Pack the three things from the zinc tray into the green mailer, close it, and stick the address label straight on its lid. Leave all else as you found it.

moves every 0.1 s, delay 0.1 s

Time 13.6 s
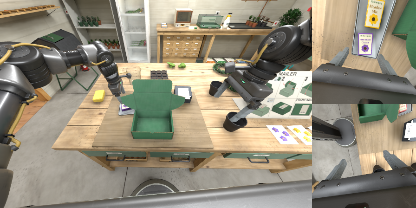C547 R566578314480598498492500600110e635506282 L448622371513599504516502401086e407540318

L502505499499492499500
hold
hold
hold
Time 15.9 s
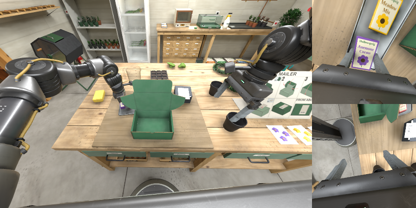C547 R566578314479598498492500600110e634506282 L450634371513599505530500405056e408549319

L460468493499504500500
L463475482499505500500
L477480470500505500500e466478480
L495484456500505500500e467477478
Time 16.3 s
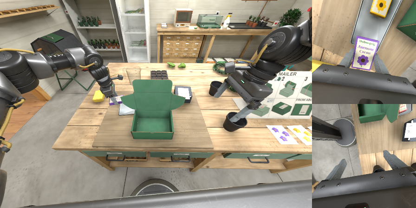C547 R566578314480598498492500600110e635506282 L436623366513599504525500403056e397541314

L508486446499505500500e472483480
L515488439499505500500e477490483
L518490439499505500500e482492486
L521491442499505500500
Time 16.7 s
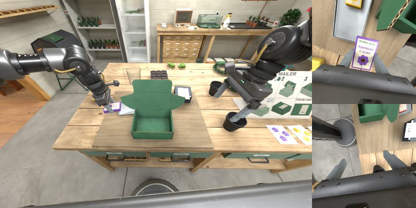C547 R566578314479598498492500600110e634506282 L439617344513599503518501402056e384534306

L526492447499505500500
L534494459499505500500
L542496471499505500500
L551500485499505500500
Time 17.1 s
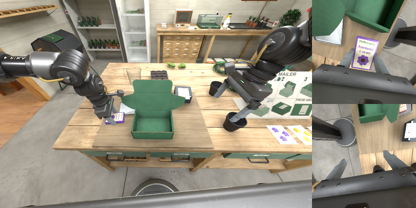C547 R566578314480598498492500600110e635506283 L451614325513599502511501401056e384531305

L558502497500505500500e552496526
L562503504500505500500e559497525
L564502507500505499500e561499521
L563503508500505499500
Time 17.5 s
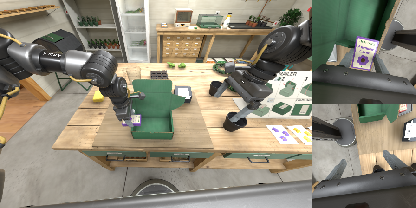C547 R566578314480598498492500600110e635506282 L474615323513599501504500400056e404529315

L557503507500504499500
L543502505
L527501504501502499500
L512500502
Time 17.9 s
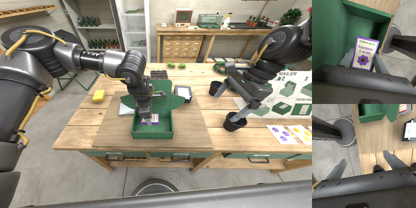C547 R566578314479598498492500600110e634506282 L495616326513599499500500400056e425531320

L503500500
hold
hold
hold
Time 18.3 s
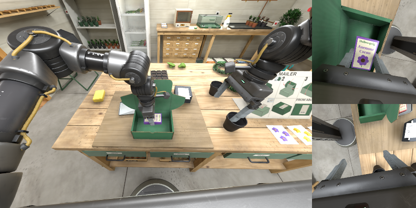C547 R566578314480598498492500600110e635506282 L497616326514599500498500400056e429531321

L500507500
L500516500
L500528500
L500537501e505524505
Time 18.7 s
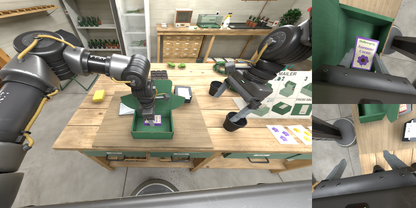C547 R566578314479598498492500600110e635506282 L497620326514599500498500400056e429533321

L500542501
L500540500500500500500
L499531499
L499521499
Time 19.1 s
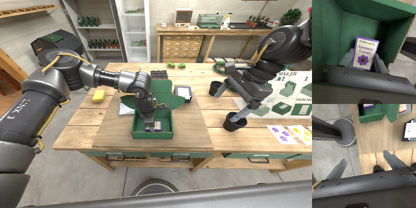C547 R566578314479598498492500600110e634506282 L497637326514599500499500400056e431544323

L500512500
L500507500500500500512
L500503500
hold
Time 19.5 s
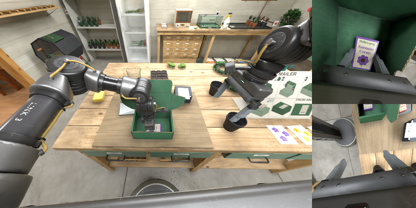C547 R566578314480598498492500600110e635506282 L497642326514599500499500400058e431550324

hold
hold
hold
L500491500
L500480500
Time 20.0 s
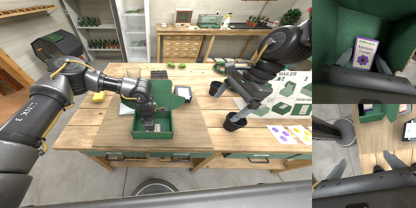C547 R566578314480598498492500600110e635506282 L497642326514599500499500400068e431550324

L500464500
L499452500e496463495
L494448499e490460493
L486454498500499500505e483464491
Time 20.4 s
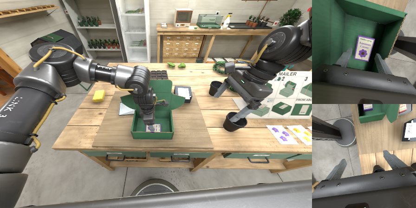C547 R566578314479598498492500600110e635506282 L497626326514599500499500400068e430540323

L465471497500498499500
L444485496500497498510
L431493495500497497500
L428495496500497497504
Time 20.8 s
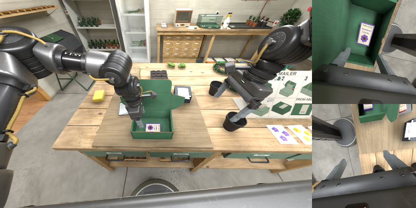C547 R566578314479598498492500600110e634506282 L480615325516599501502501400078e414530318

L433496499500497497500e429501469
L439497504500497497500
L450497516500497497500
L461499531500496497500
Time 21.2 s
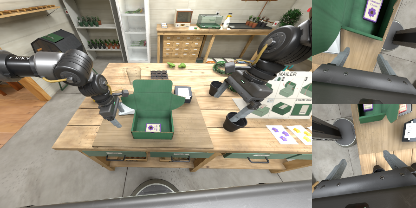C547 R566578314479598498492500600110e635506282 L454613326521598502506501400082e386532306

L474500548500496497500
L485502560500497498503
L493502567500497498500e523501517
L497502569501496498500e532502522
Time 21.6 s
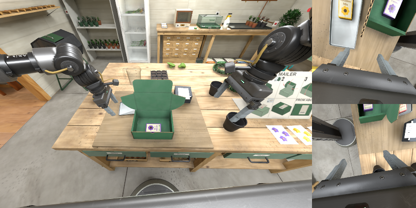C547 R566578314480598498492500600110e635506282 L444614346525597503511500401082e380535303

L505504562501496497500e536504523
L515507551501497497500
L529512535501497497500
L543516520502496497500
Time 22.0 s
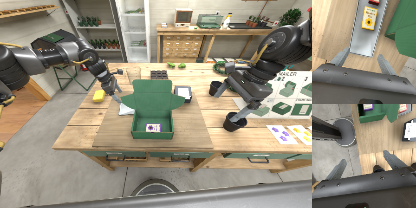C547 R566578314480598498492500600110e635506282 L447616369529596504515499401085e394536312

L555520507502496497500
L557520498501497498500
L547515495500498498500
L531510496500498498500
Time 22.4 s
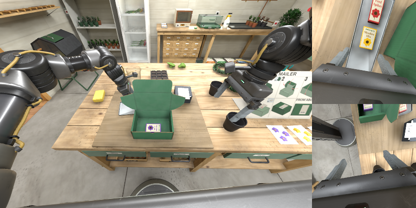C547 R566578314480598498492500600110e634506282 L467624372532595506520500402085e407544319

L515505498
L505502499
hold
hold
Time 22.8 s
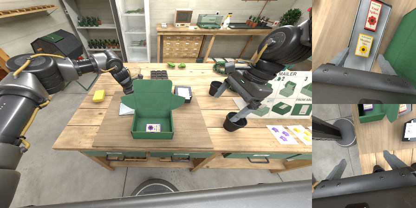C547 R566578314480598498492500600110e635506282 L473625371533594507521499402085e411547320

hold
L503506500500500500497
L505513501
L509523502501501500496
L511529502e512516503
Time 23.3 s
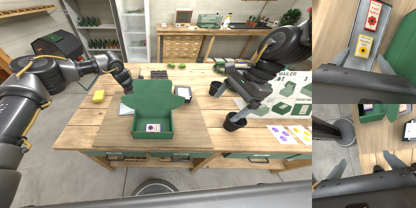C547 R566578314480598498492500600110e635506282 L474628371533594507521499402082e412548321

L511529502e513516503
L508523502e510514502
L506516501
L503509500500500500468
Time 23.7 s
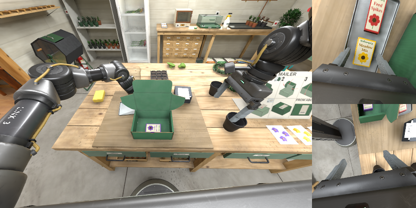C547 R566579314480598498492500600110e634506282 L478639372533594507520500402078e417555322

L502503500
hold
hold
hold
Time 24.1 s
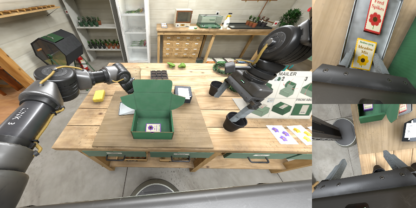C547 R566578314480598498492500600110e635506282 L479641372533594507520500402055e418556322

hold
L500493500
L498484500
L490475502
L478472502
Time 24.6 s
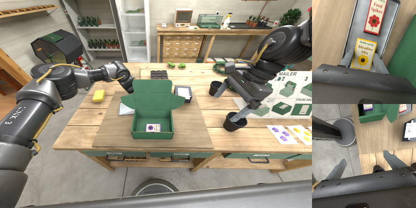C547 R566578314479598498492500600110e635506282 L479637372533594507520500402055e417554322

L457478505500501500500
L442489507500502500500
L435495505500503500500e464492488
L439494500500503500500e465489486
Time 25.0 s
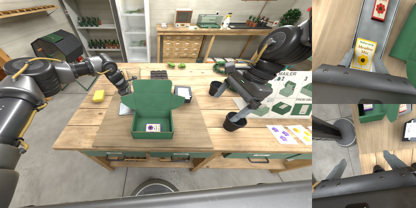C547 R566578314479598498492500600110e634506282 L460630375533594507518500402055e407549319

L452491488500503500500
L466490473499503500500
L482486457499503500500
L493485445500503500500
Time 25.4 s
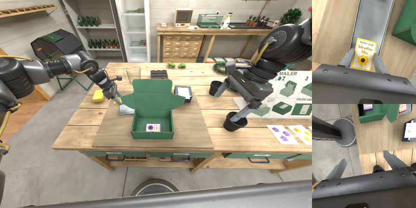C547 R566578314479598498492500600110e634506282 L442626368534594505514500401055e392544312

L501483437500503500500e460489471
L506483434499503500500
L510482434499504500500
L514484437499504500500
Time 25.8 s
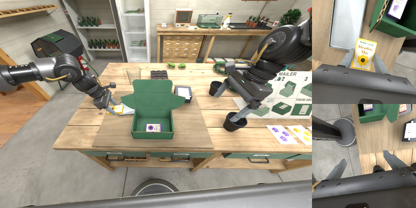C547 R566578314480598498492500600110e635506282 L443620342534594504510501401055e376541301

L522487449499503500500
L532491463499503500500e511491508
L547495479499503500500e530491524
L558498493499503499500e544495533
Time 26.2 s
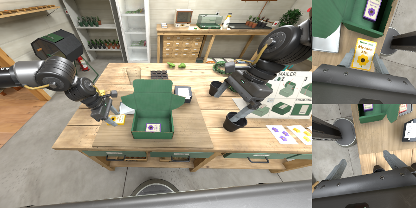C547 R566578314480598498492500600110e635506283 L453615324534594503506501400055e373538298

L565501502499503499500e554496536
L569501507500503500500e561498536
L567501508500503500500e563499531
L563501507500503499500
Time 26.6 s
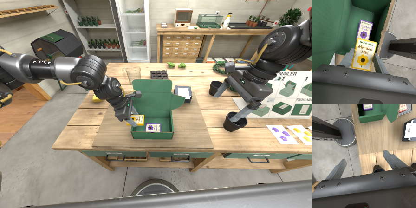C547 R566578314480598498492500600110e634506282 L480615324534594500502500400055e393536312

L548502505501502499500
L531501503
L514500502
hold
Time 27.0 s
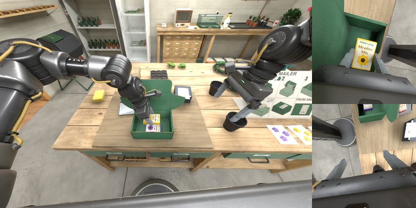C547 R566578314479598498492500600110e634506282 L497616326534594500499500400055e413537319

L499500500500500500500
hold
hold
L500505500
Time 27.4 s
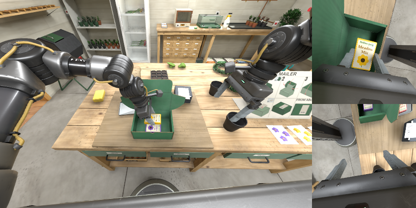C547 R566578314480598498492500600110e635506282 L498616326534594500499500400055e414537320

L499512500
L499523500
L500531501500501500500
L500534500
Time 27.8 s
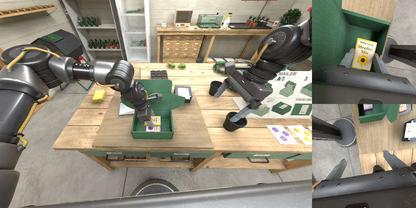C547 R566578314480598498492500600110e635506282 L498622326534594500499500400055e415541320

L500532500
L500524500e501515502
L500517500
L500509500
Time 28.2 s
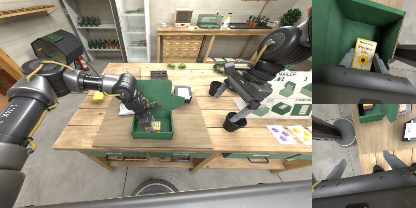C547 R566579314480598498492500600110e635507282 L498635326534594499498500400055e416551321

L499506499500500500511
hold
hold
L500500500
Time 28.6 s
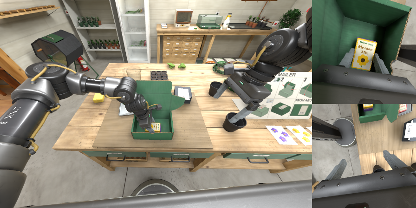C547 R566580314480598498492500600110e635507283 L497638326534594499498500400064e416553322

hold
hold
R495502508500500500496 L500491500
R490505519500499501487 L500480499
R482510536500499502500 L499464500
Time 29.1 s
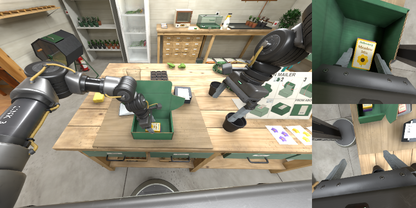C547 R565580316479598498492500600110e634507284 L498635327534594500498500400066e415553322

R475514549500498502482 L497453500
R472516556500498502500e464501540 L485451495499499501500
R470516557500498503490e461503539 L470455490499499502500
R470515556500498503500e460507538 L455460485499499502500
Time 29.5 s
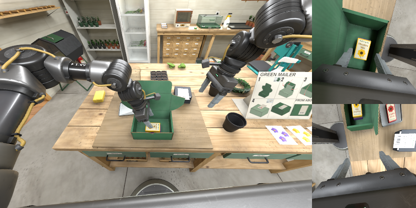C547 R555586336476597497490501599081e622507297 L493617325533594500499500400066e412540320

R469516556500498503495e458511537 L446464482500498503500
R468519555501498502500e455514536 L440467483500498503500e449471468
R465524551501498502500e454518534 L438467485499498504500
R462531542501498503500e456524531 L437467487499498504500
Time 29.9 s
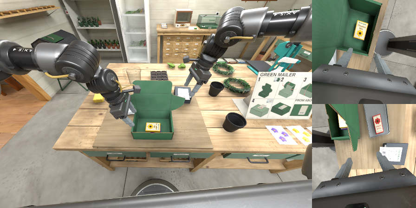C547 R542593358473596495486502599073e605511313 L472603319530595501502500400066e394528310

R460539533501499503500e459529528 L437467488499498504500
R459545525501499503500 L437468486499498503500
R460547520501498503500 L439470482499498504500e459482448
R461548518500498503500 L441473477499498504500e463480443
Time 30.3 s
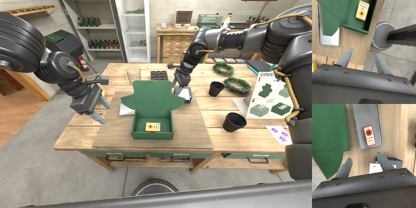C547 R526610371470595494484501599073e587522325 L446589313525597501505500400066e374520292

R464543516500498503500 L446477475499498504500e469482443
R473533512 L459484479e478488454
R482522508 L473489485e488491468
R492510504 L488495493e495495485
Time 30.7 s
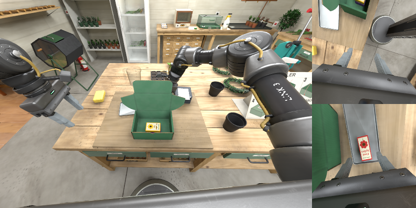C547 R513625377467594492481501598073e573537332 L427581305522598501507500400066e361513269

R499504502501500501500 L497498498
R501500501
L500500500500500501500
hold
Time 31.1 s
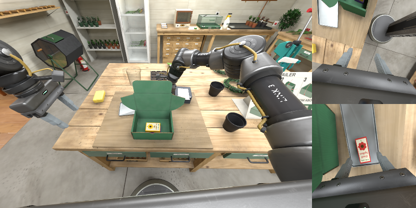C547 R512627378466594493481500598073e570539332 L425580303521598501507499400066e359512265

hold
hold
hold
hold
R498505499500500500497
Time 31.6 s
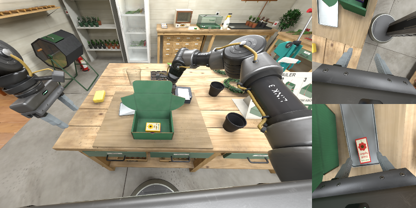C547 R512627378466594493481500598073e570539332 L425580303521598501507500400066e359512265

R496512497
R493522496500501500500
R491529496500501500497
R491529496
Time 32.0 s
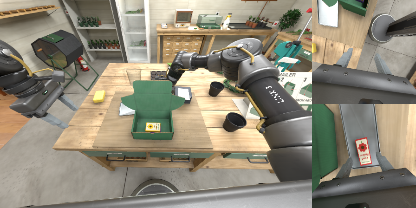C547 R510632377466594493481500598070e570542333 L425580303521598501507500400066e359512266

R493522498
R495515499
R497509499500500500468
R498504499
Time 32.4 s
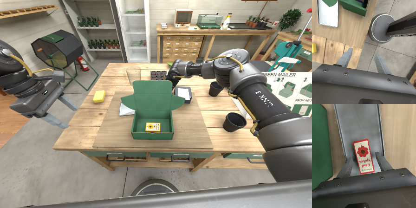C547 R507641376466594493482500598067e567549333 L425580303521598501507500400066e359512265

hold
hold
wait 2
R500493500
R501483499
